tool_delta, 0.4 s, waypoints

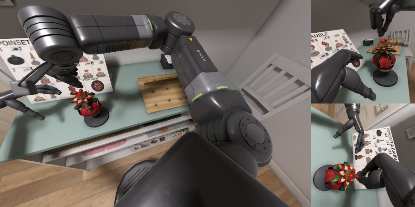R -266 287 281, 9 96 27, -95 0 31, 0, tips 14 41 124, 17 51 125, 7 44 70, -9 40 63, -21 39 56. L -409 375 249, 66 74 8, -40 44 -80, 96, tips 15 12 123, 21 -106 124, 4 -106 125, -13 -107 122, -28 -104 102. Base. Head -43 49. Camera 1305, 6 80 60, 100 -7 0

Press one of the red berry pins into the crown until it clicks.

R499501500499527500500t501503499i501496499m500500498r499501497l500501499 L500500500 B500500500
